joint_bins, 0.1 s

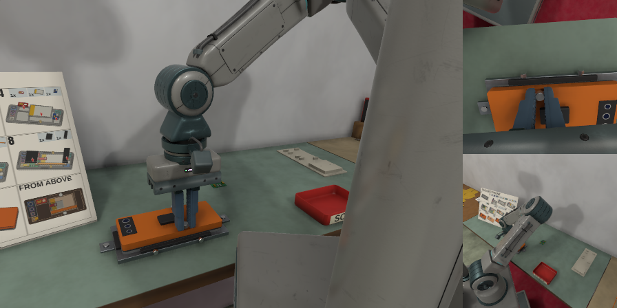R joints -4 50 72 134 -69 52 -87, 232 310 41, 1 0 -100, -51 86 -1, 10. Torso joints 481. Base. Camera -197 232 325, 94 1 -34, 3 -100 5

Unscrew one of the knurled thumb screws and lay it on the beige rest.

129 127 128 129 127 127 129 59 128 128 128 128
